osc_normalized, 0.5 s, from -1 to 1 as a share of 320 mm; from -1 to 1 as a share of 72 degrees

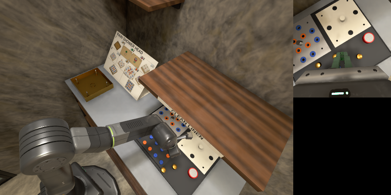R 533 -297 88, 35 -27 -90, -60 -80 1, 12. Base. Camera 216 -278 803, 52 32 -79, 63 -77 10

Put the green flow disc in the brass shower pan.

[0.016, 0.461, 0.005, 0.001, 0.005, 0.080, 1.00, 0.000, 0.000, 0.000]
